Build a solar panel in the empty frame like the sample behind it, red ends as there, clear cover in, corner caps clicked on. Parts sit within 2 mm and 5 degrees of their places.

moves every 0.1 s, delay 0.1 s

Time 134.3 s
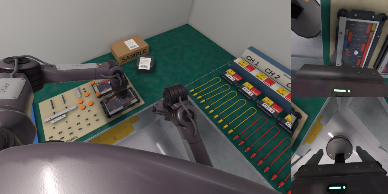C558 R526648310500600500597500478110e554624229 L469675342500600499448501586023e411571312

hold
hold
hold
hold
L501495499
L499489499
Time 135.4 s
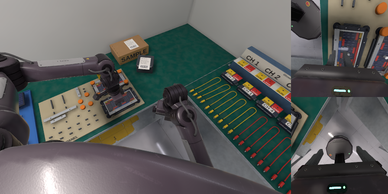C558 R526648309500600500597500478110e554624229 L458665341500600499448501586024e402566309

L439500494
L438499494
L438499494
L437499494501500500500
L437499494
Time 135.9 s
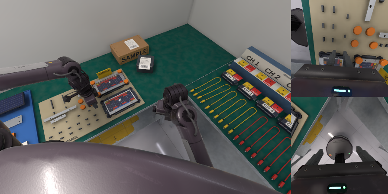C558 R526648310500600500597500478110e554624229 L424665338500600499448501586024e384559291

L438499493
L439499494
L444499495
L451499495
L465499496
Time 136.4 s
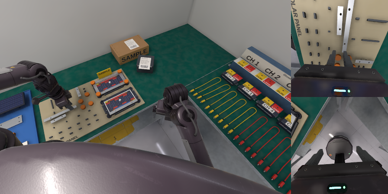C558 R526648310500600500597500478110e554624229 L391666336501600500448500586024e376555277

L478499497
L491501498
L498502499
L501502499
hold
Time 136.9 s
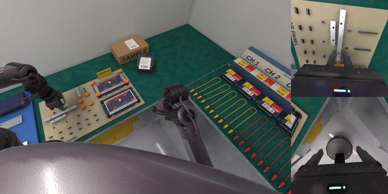C558 R526648310500600500597500478110e554624229 L382666335500600500448500586024e375554275

hold
hold
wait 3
L501508499
L501518499
L501518498
